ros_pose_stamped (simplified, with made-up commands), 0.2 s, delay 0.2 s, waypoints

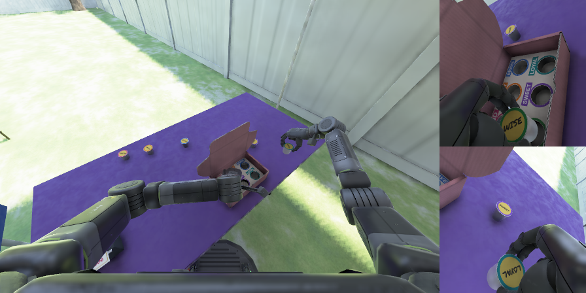R 578 -362 869, 1 0 -100, 74 68 0, 38, tips 15 19 124, 24 72 125, 6 71 125, -10 43 56, -22 42 51. L 362 -65 856, 0 0 -100, -98 20 0, 39, tips 16 -20 124, 24 -74 125, 6 -74 125, -10 -43 56, -22 -42 51. Base. Head 0 49. Camera 73 -2 1452, 66 0 -75, 0 -100 0
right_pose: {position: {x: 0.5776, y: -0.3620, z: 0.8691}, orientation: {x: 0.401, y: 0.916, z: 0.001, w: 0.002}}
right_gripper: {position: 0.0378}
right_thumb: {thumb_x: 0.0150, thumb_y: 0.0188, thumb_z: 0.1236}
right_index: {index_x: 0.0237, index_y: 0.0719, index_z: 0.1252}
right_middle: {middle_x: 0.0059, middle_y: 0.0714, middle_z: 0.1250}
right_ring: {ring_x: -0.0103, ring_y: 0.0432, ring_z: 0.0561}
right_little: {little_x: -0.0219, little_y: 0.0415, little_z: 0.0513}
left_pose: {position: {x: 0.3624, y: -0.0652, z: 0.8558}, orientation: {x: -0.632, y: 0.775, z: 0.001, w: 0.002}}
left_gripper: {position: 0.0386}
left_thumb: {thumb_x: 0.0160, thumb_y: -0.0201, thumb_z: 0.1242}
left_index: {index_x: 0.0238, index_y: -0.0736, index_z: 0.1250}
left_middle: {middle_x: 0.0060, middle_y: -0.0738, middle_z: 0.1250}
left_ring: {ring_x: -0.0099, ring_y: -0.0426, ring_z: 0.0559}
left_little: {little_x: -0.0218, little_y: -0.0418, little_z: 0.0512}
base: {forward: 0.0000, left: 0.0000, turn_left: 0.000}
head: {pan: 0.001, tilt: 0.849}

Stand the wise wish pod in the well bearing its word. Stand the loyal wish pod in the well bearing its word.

right_pose: {position: {x: 0.5776, y: -0.3623, z: 0.8690}, orientation: {x: 0.401, y: 0.916, z: 0.001, w: 0.003}}
right_gripper: {position: 0.0233}
right_thumb: {thumb_x: 0.0160, thumb_y: 0.0270, thumb_z: 0.1226}
right_index: {index_x: 0.0223, index_y: 0.0663, index_z: 0.1243}
right_middle: {middle_x: 0.0059, middle_y: 0.0692, middle_z: 0.1243}
right_ring: {ring_x: -0.0106, ring_y: 0.0428, ring_z: 0.0555}
right_little: {little_x: -0.0213, little_y: 0.0411, little_z: 0.0518}
left_pose: {position: {x: 0.3601, y: -0.0644, z: 0.8309}, orientation: {x: -0.632, y: 0.775, z: 0.001, w: 0.002}}
left_gripper: {position: 0.0235}
left_thumb: {thumb_x: 0.0166, thumb_y: -0.0272, thumb_z: 0.1231}
left_index: {index_x: 0.0238, index_y: -0.0708, index_z: 0.1245}
left_middle: {middle_x: 0.0060, middle_y: -0.0696, middle_z: 0.1240}
left_ring: {ring_x: -0.0101, ring_y: -0.0424, ring_z: 0.0560}
left_little: {little_x: -0.0213, little_y: -0.0414, little_z: 0.0515}
head: {pan: 0.003, tilt: 0.837}
